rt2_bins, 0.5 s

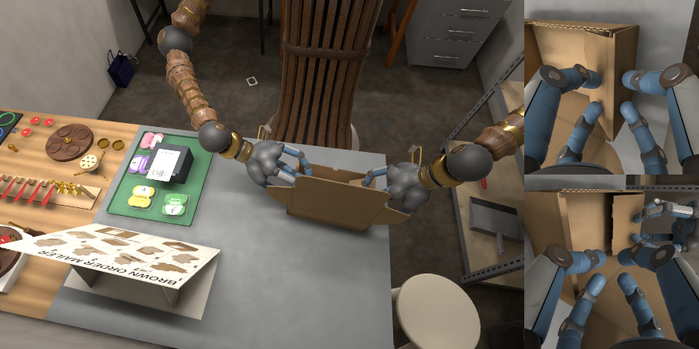R 641 -29 124, 3 85 -53, 72 35 60, 28, tips 0 -23 179, 24 0 179, 0 25 179, -25 0 179. L 647 183 74, -3 -47 -88, -66 67 -33, 44, tips 0 32 179, 31 0 178, 0 -32 179, -31 -1 179. Base. Camera 1058 -46 862, -49 -12 -86, -18 98 -4

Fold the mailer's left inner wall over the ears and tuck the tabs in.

0 125 217 101 103 128 125 248 128 135 126 119 128 125 128 119 125 137 128 125 128 129 128 128 128 128 197 128 128 128 129 128 128 128 128 128 128 128 128 128 128 128
